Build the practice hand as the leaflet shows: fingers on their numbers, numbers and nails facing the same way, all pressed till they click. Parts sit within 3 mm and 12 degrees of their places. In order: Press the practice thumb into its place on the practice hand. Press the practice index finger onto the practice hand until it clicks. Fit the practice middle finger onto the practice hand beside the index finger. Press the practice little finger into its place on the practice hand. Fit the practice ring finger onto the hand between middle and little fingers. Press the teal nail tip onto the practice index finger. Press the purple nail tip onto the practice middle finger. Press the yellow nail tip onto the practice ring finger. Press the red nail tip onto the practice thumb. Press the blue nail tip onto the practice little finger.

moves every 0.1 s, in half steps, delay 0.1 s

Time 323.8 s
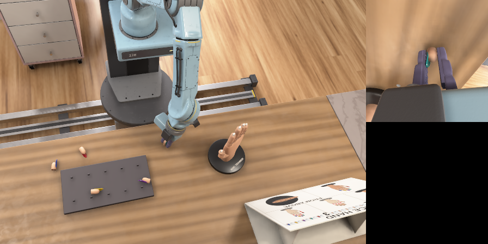C560 R511779386479596483432498573015e516670451

R500510500503500500500
R500510500
R500510500
R500500500
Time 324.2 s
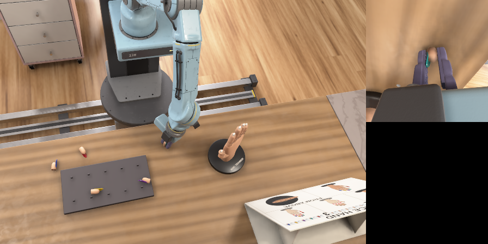C560 R511781386479597485432496573015e515672450

hold
hold
hold
hold
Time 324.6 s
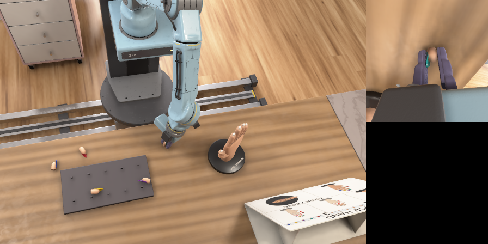C560 R511781386479597485432496573015e515672450

hold
R500500500500500500510
R500500500500500500509
hold
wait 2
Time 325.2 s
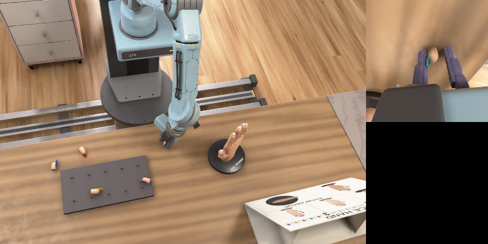C560 R511781386479597485432496573025e515672450

R502500496
R505498494
R505488496
R502476499
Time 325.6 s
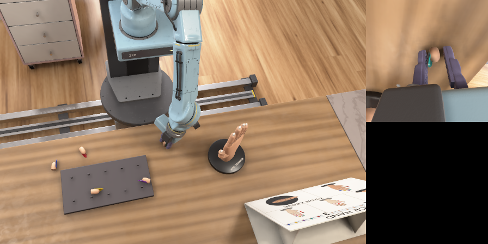C560 R511781386479597485432496573024e516672450

R498464501497500500500
R498458501496498498500
R498464501495496496500
R496478501
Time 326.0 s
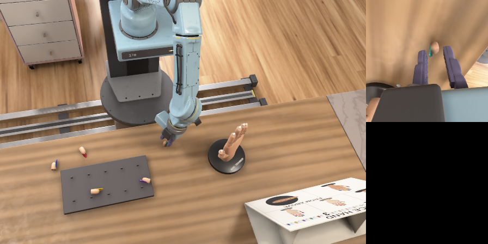C560 R512773386480596483431498573024e514667453

R498490501497500500500
hold
hold
hold
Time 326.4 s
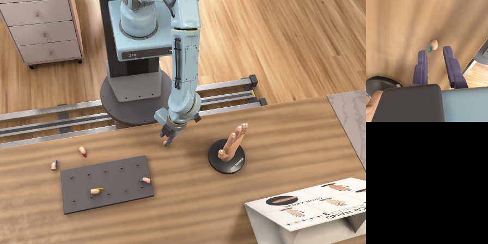C560 R511770386481596481431500572024e513665455

R499506498
R502514499
R502526499500502497500
R502534499
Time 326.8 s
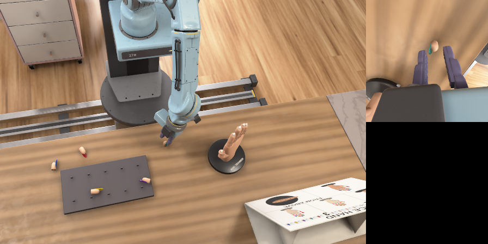C560 R511773386481596481431501572024e514666454

R500536500500502500500
R501532502
R500522503
R497510500
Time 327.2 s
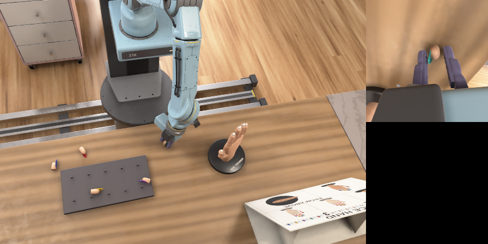C560 R511780386481596481432501573024e515670451

R498504501
R500502500
hold
hold
R500500500500500500476
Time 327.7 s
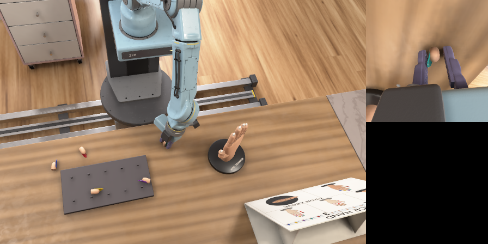C560 R511781386481596481432501573024e515671451

hold
hold
hold
hold
